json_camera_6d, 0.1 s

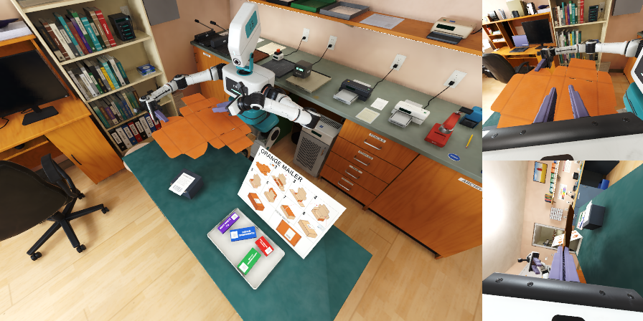R -425 -224 1143, 69 55 -48, -2 67 74, 2. L -126 -277 1058, -77 -5 64, 50 -67 55, 30. Base. Camera 920, -2 -64 -77
{"right": {"position": [-0.425, -0.224, 1.143], "rotation": [-0.726, 0.497, -0.474, -0.023, 0.672, 0.740], "gripper": 0.002}, "left": {"position": [-0.126, -0.277, 1.058], "rotation": [-0.399, -0.741, -0.539, 0.500, -0.669, 0.549], "gripper": 0.030}, "base": [0.000, 0.000, 0.000]}

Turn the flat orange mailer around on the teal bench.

{"right": {"position": [-0.442, -0.216, 1.160], "rotation": [-0.724, 0.439, -0.532, -0.078, 0.715, 0.695], "gripper": 0.000}, "left": {"position": [-0.132, -0.265, 1.098], "rotation": [-0.401, -0.739, -0.541, 0.494, -0.672, 0.552], "gripper": 0.030}, "base": [0.000, 0.000, 0.000]}
